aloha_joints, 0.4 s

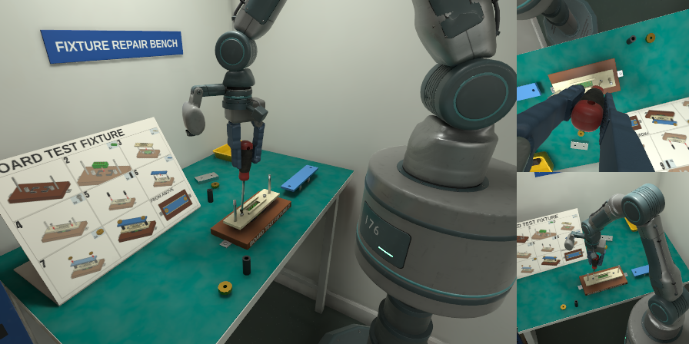R joints 29 24 121 1 34 52, 428 -215 205, 2 0 -100, 99 14 2, 30. Torso joints 258. Base. Camera 589 408 483, -29 -85 -43, -95 32 0
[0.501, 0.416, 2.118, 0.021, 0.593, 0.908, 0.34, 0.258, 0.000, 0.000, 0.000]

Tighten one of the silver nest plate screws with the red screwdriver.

[0.506, 0.423, 2.114, 0.004, 0.593, 1.815, 0.24, 0.257, 0.000, 0.000, 0.000]
